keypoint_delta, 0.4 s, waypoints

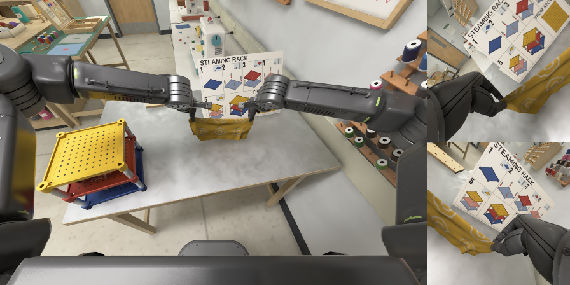R 143 402 434, 0 100 1, 0 -1 100, 0, tips 13 33 105, 14 44 106, 5 38 53, -8 36 47, -18 35 43. L -80 402 433, 0 100 1, 0 1 -100, 0, tips 14 -33 103, 14 -45 104, 6 -38 53, -9 -36 47, -18 -35 43. Base. Head 0 52. Camera 563, 0 79 61, 100 0 0

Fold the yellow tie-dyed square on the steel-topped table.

R501500500500500495500500504t502513495i503485494m500500500r500500500l500500500 L500500500500500500500500500t500493498i501507497r500500500l501501501 B500500501 E500500
